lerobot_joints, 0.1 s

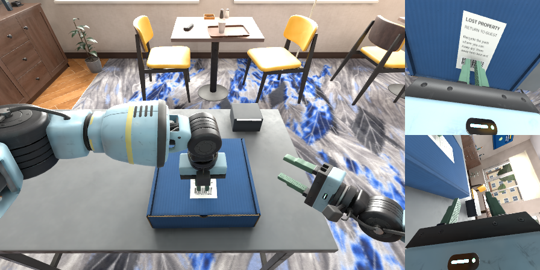R joints 76 74 -98 117 -102 -23 83, 464 -227 159, 69 71 -14, 21 -1 98, 58. L joints 101 12 -99 93 81 -80 83, 441 -1 107, 0 0 -100, 2 -100 0, 12. Torso joints 466. Base. Head 0 46. Camera 155 0 605, 70 0 -72, 0 -100 0
{"right_j1.pos": 75.7, "right_j2.pos": 73.7, "right_j3.pos": -98.3, "right_j4.pos": 117.3, "right_j5.pos": -102.1, "right_j6.pos": -22.8, "right_j7.pos": 83.3, "right_grip.pos": 53, "left_j1.pos": 100.6, "left_j2.pos": 12.2, "left_j3.pos": -98.7, "left_j4.pos": 92.9, "left_j5.pos": 81.0, "left_j6.pos": -79.9, "left_j7.pos": 83.4, "left_grip.pos": 11, "t1.pos": 465.7, "forward.pos": 0.0, "left.pos": 0.0, "turn_left.pos": 0.0, "pan.pos": -0.1, "tilt.pos": 45.7}

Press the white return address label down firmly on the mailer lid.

{"right_j1.pos": 75.6, "right_j2.pos": 73.7, "right_j3.pos": -98.3, "right_j4.pos": 117.3, "right_j5.pos": -102.1, "right_j6.pos": -22.8, "right_j7.pos": 83.3, "right_grip.pos": 53, "left_j1.pos": 99.8, "left_j2.pos": 12.4, "left_j3.pos": -99.2, "left_j4.pos": 94.3, "left_j5.pos": 80.1, "left_j6.pos": -79.6, "left_j7.pos": 84.8, "left_grip.pos": 11, "t1.pos": 465.6, "forward.pos": 0.1, "left.pos": 0.0, "turn_left.pos": 0.0, "pan.pos": -0.1, "tilt.pos": 45.7}
